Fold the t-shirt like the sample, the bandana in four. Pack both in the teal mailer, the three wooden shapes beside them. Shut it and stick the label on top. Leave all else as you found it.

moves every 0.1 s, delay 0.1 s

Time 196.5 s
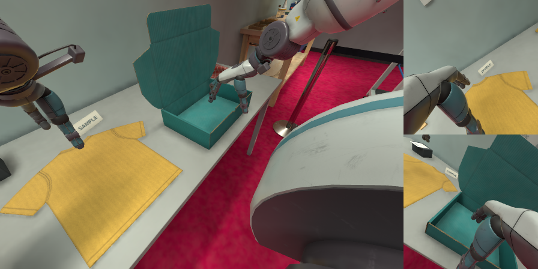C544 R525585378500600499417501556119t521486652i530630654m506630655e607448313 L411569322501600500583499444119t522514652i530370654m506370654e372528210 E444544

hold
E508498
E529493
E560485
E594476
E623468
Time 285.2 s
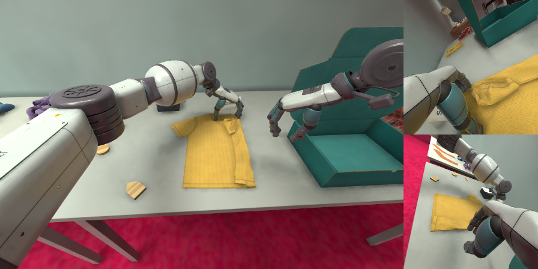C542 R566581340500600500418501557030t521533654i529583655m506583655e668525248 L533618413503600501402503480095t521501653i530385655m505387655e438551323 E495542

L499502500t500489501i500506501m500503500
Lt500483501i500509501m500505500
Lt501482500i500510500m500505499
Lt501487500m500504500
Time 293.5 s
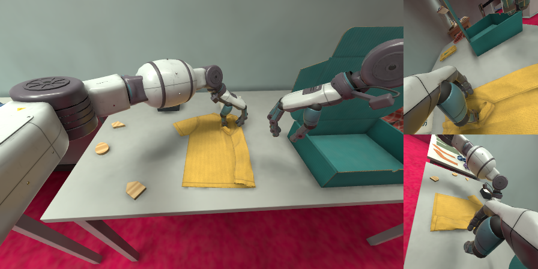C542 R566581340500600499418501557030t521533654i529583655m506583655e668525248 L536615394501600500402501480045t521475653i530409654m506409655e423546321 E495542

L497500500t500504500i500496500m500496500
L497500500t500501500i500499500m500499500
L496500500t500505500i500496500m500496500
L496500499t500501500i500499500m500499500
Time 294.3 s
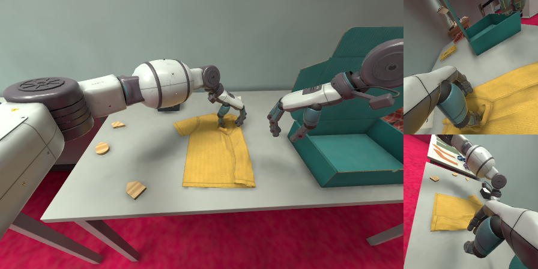C542 R566581340500600499418501557030t521533654i529583655m506583655e668525248 L533615394501600500402501480057t521481653i530403654m505403655e421546320 E495542

L497501500t500504500i500496500m500496500
L497500500t500501500i500499500m500499500
L497500499t500504500i500496500m500496500e498496500
L497500499t500501500i500499500m500499500
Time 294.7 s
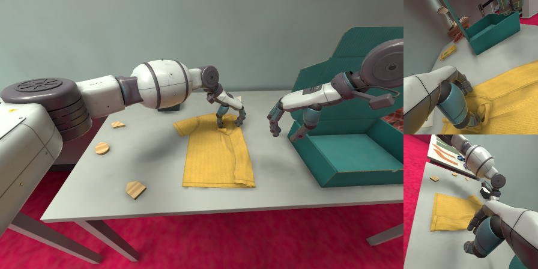C542 R566581340500600499418501557030t521533654i529583655m506583655e668525248 L532615393501600500402501480063t521483653i530400655m505400655e420546320 E495542

L497500500t500505500i500496500m500496500
L497500500t500501500i500499500m500499500
L497500500t500504500i500496500m500496500
L497500499t500501500i500499500m500499500
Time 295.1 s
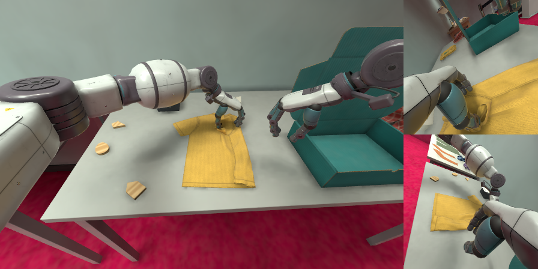C542 R566581340500600499418501557030t521533654i529583655m506583655e668525248 L531615393501600500402501480069t521486653i530398655m505397655e419546320 E495542

L496500499t500504500i500496500m500496500
Lt500501500i500499500m500499500
L497500500t500504500i500496500m500496500
L497499499t500501500i500499500m500499500
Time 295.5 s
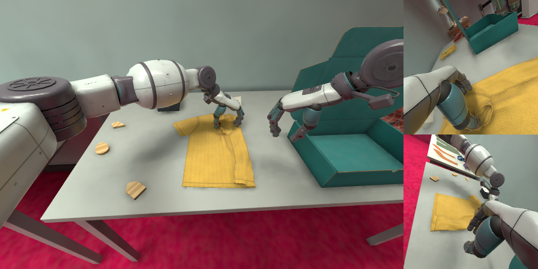C542 R566581340500600500418501557030t521533654i529583655m506583655e668525248 L530615393501600500402501480074t521489653i530395655m505394655e417546320 E495542

L497497499t500504500i500496500m500496500
L497493499t501501500i500499500m500499500
L496486499t501505500i500496500m501496500
L494479499t500507500i500494500m501494500
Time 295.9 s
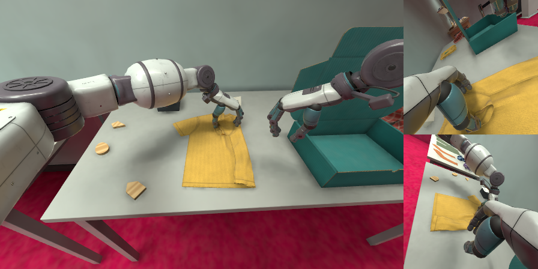C542 R566581340500600499418501557030t521533654i529583655m506583655e668525248 L528613393501600500402501480080t521492653i530392655m505391655e416544319 E495542

L493472499t500510500i500491500m500491500e492483498
L492470499t500511500i500489500m500489500e492481498
L495479499t500511500i499490500m500489500
L498492499t500511499i500489499m500489499
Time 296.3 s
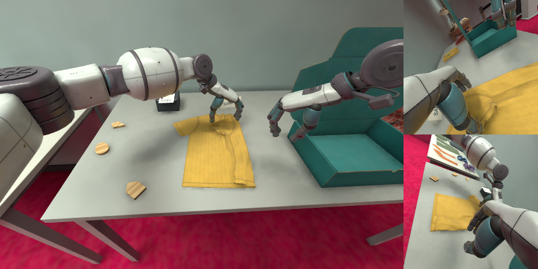C542 R566581340500600499418501557030t521533654i529583655m506583655e668526248 L525602392501600500402501480103t521503653i530380655m506381655e413538318 E495542

Lt500509499i500492499m500491500
Li500495499m500494500
hold
L500500500t500499501i500501501m500501500
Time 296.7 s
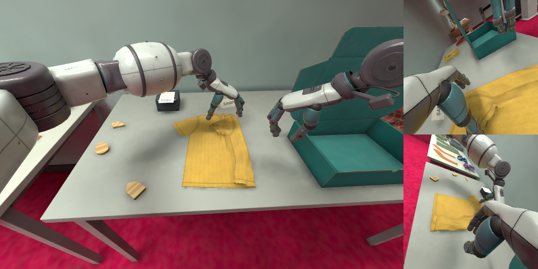C542 R566581340500600499418501557030t521533654i529583655m506583655e668525248 L525601392501600500402501480119t521514652i530370653m506370655e413538318 E495542

L501500502
L502501506500501500500t500496501i500502500
L503501509t500497501i500503501
L504501511500502499500t500493502i500507502m500502500
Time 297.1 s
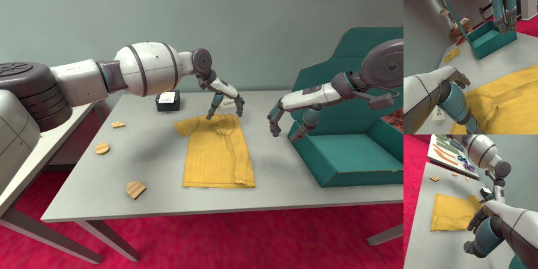C542 R566581340500600500418501557030t521533654i529583655m506583655e668525248 L526601394501600499402501481119t521512652i530373654m506371655e415539319 E495542

L504501512t500498501i500504501m500501500
L504502512500502499500t500496500i500504500m500504500
L504502512i500503500m500504500
L504502512501502500500i500503500m500506500
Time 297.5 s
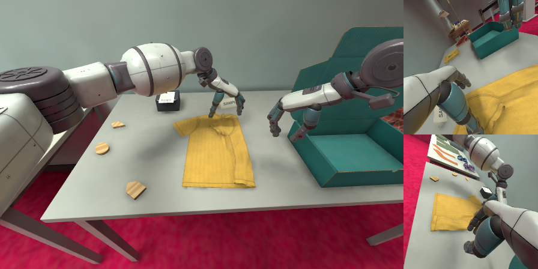C542 R566581340500600500418501557030t521533654i529583655m506583655e668525248 L527602398502600499401502484111t521508653i530379655m506374655e420542320 E495542

L503502513501502500500i500503500
L503503512501502499500t500497500i500503499m500505500
L502504513500502499500t500494500i500503499m500505500e515503503
L503504512500502499500t500494499i500504500m500506500
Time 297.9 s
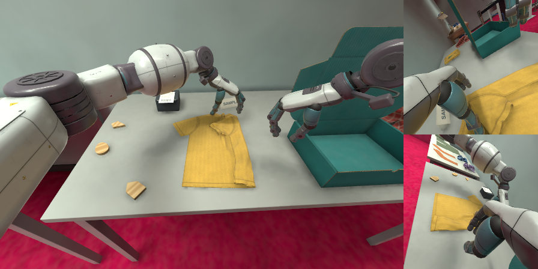C542 R566581340500600500418501557030t521533654i529583655m506583655e668525248 L529603404503600500401503486101t521503655i530383655m506380655e426544322 E495542

L503504512501503500500t500508498i500506500m500507500
L501506511501503500500i500506500m500509500
L500506511m500505500
L499508510t500503500i500504500m500505500
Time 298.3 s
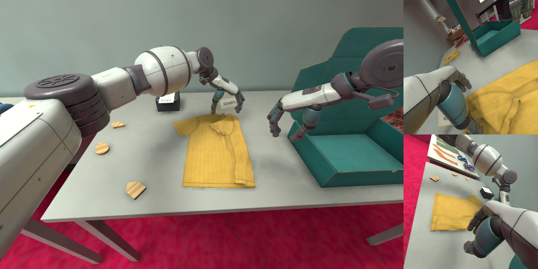C542 R566581340500600499418501557030t521533654i529583655m506583655e668525248 L529605409504600500401504491099t521508653i530389654m506389655e432546323 E495542

L500510508500500500500t500492502m500501500
L499511507t500483502i500508500m500503499
L499512506t500496500i500502500m500502500
L500512505t500499499
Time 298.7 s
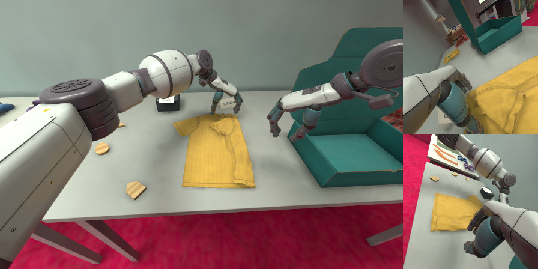C542 R566581340500600499418501557030t521533654i529583655m506583655e668525248 L529609412504600500401504491085t521499655i530395654m506392654e436549323 E495542

L500512504t500500498
L499512504t500493499m500501500
L500510503t500490500
L500506502t500494501i500504500m500503500
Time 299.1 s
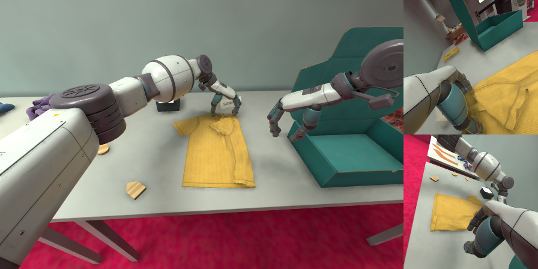C542 R566581340500600500418501557030t521533654i529583655m506583655e668525248 L529614413504600500401504491082t521496653i530394654m506393655e439552323 E495542

L500503501t500498500i500499500m499500500
L500501500t500498500i500501500m500501500
Li500498500m500499500
hold
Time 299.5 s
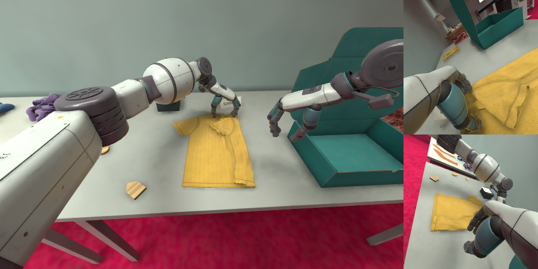C542 R566581340500600500418501557030t521533654i529583655m506583655e668525248 L529615414504600500401504491076t522491653i530395655m506394655e439552323 E495542

hold
L500501500
hold
L500502500
L500502500
L500502500
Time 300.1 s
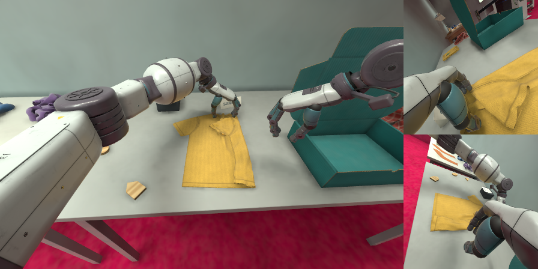C542 R566581340500600499418501557030t521533654i529583655m506583655e668525248 L529616414504600500401504491076t522491653i530394654m506394655e439553323 E495542

L500502500
L501502500
L501502500
L500502500
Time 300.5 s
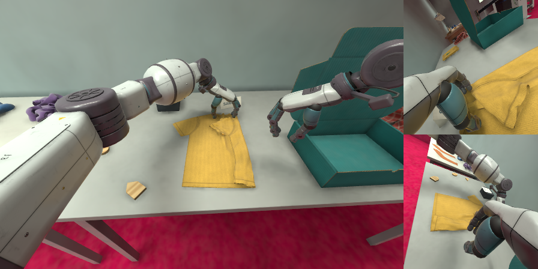C542 R566581340500600499418501557030t521533654i529583655m506583655e668525248 L529616414504600500401504491076t522491653i530394654m506394655e440553323 E495542

L499502500
L500502500
L500502500
L500502500
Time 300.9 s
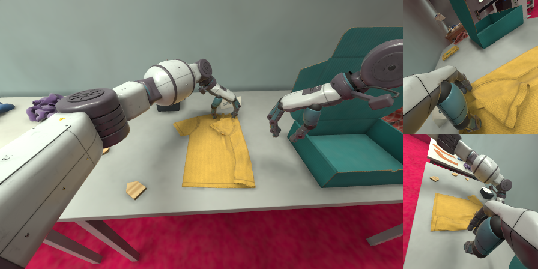C542 R566581340500600499418501557030t521533654i529583655m506583655e668525248 L529617414504600500401504491076t522491653i530394654m506394655e440554323 E495542

L500502500
L500502500
L500502500
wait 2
L499502500t500502500i500498500m500498500
L498503500
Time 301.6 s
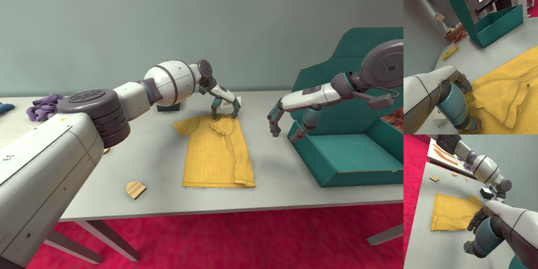C542 R566581340500600500418501557030t521533654i529583655m506583655e668525248 L529618414503600500401503491076t521491653i530394655m506394655e440554323 E495542

L497503500t500505500i500496500m500496500
L497503500t500503500i500499500m500499500
L497503500t500507500i500496500m500496500
L497503500t500504500i500499500m500499500
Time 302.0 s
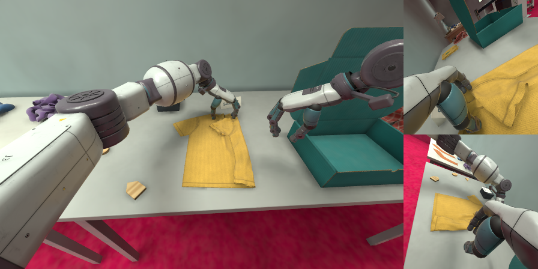C542 R566581340500600500418501557030t521533654i529583655m506583655e668526248 L528618414503600500401503491082t521493653i530391655m506391655e439554323 E495542

L497502500t500508500i500495500m500495500
L497502500t501505500i500498500m500498500
L497502500t501508499i500495500m500495500
L497502500t501505499i500497500m500497500
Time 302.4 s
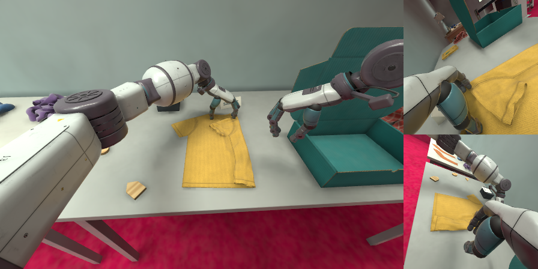C542 R566581340500600500418501557030t521533654i529583655m506583655e668525248 L527618414503600500401503491093t521500653i530387655m506387655e438554322 E495542

L496502500t501507499i500495500m500495500
L496502500t500504500i500498500m500498500
L496502500t500506500i500495500m500495500
L497502500t500503500i500497500m500498500
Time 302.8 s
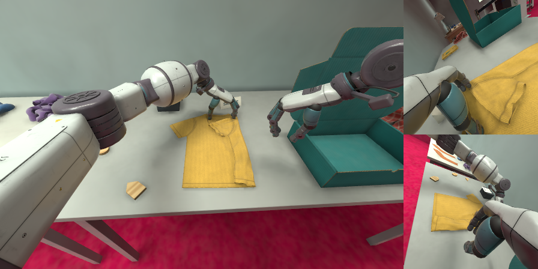C542 R566581340500600500418501557030t521533654i529583655m506583655e668525248 L526618414503600500401503491103t521506653i530382655m506382655e437554322 E495542

L497502500t500506500i500494500m500495500
L497501500t500504500i500495500m500497500
L496499500t500505499i500493499m500495500
L496495500m500497500
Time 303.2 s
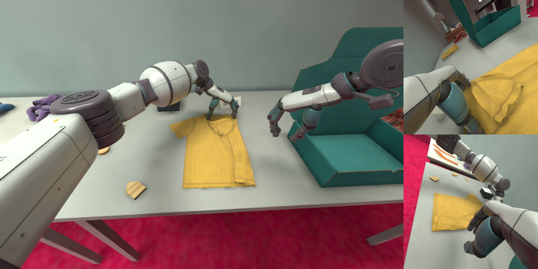C542 R566581340500600500418501557030t521533654i529583655m506583655e668525248 L525618413503600500401503491114t521510653i530375655m506378655e436554322 E495542

L496487498
L495479494t500499500i500501500
L489472485t500497501i500503501e469483497
L482467477t500495501i500504501m500501500
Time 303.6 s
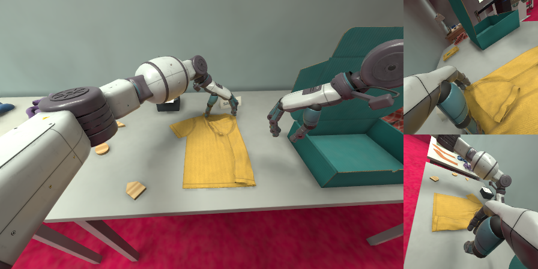C542 R566581340500600499418500557030t521533654i529583655m506583655e668525248 L523610410504600500401504491115t521511653i530374654m506376655e429550321 E495542

L474468471t500495501m500501500
L469473469t500490502i500506501m500503500
L466480469t500498500i500502500e449490484
L468486473t500497500i500503500m500505500e456492484
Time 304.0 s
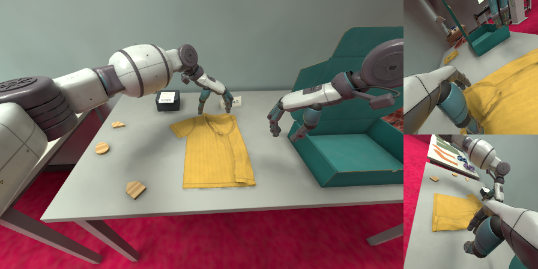C542 R566581340500600500418500557030t521533654i529583655m506583655e668526248 L511599398504600501401504490103t522503654i530380655m506378655e407544316 E495542

L479493483i500499500m500501500e473496489
Lt500487501i500508501m500505500e491499496
Lt500500499i500501500m500501500
Lt500496500i500502500m500502500
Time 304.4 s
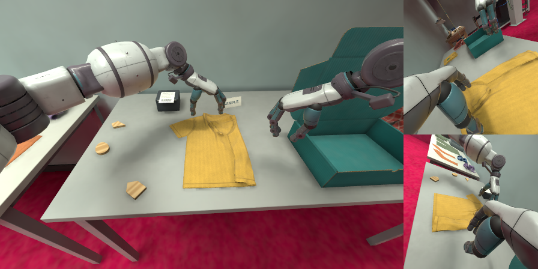C542 R566581340500600500418501557030t521533654i529583655m506583655e668525248 L505597394504600500401504490093t522496654i530384656m506382655e400543314 E495542

Lt500506499i500497499m500499500
Li500499499
L499499500
L499499500
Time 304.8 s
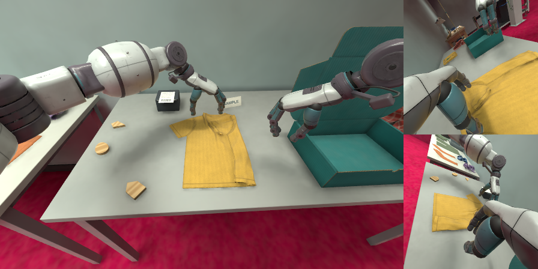C542 R566581340500600500418501557030t521533654i529583655m506583655e668525248 L505597394504600500401504491099t522501653i530382655m506382655e401543314 E495542

hold
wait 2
L496500499500499500500t500499500i500501500
L492500499500497499500t500494501i500504501m500502500
L488500499500494499500t500499500i500502500m500501500
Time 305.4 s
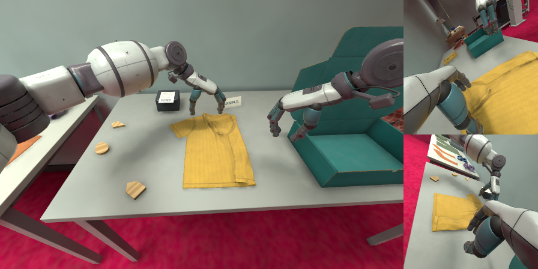C542 R566581340500600499418501557030t521533654i529583655m506583655e668525248 L504597394504600500401504490099t522501653i530382655m506382655e398543313 E495542

L485501499500493500500t500497500i500504500m500504500
L483501499500493500500t500498500i500503500m500505500
L483501499500493499500t500497500i500504500
L483502499500492499500t500497500i500504500m500505500e482495490
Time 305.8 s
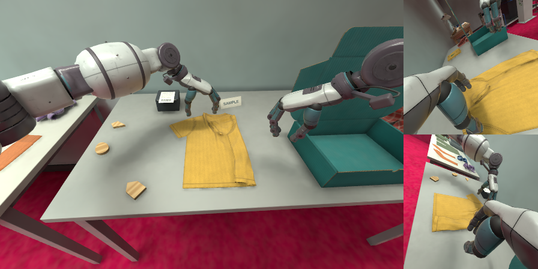C542 R566581340500600500418500557030t521533654i529583655m506583655e668525248 L498597393504600500402504480091t522498654i530387655m506386655e392543309 E495542

L483502499500492500500t500496500i500504500m500505500
L483501498500493500500t500493500i500504500m500505500
L484502498500493500500t500496500i500504500m500505500
L484502499500492499500t500494500i500504500m500505500
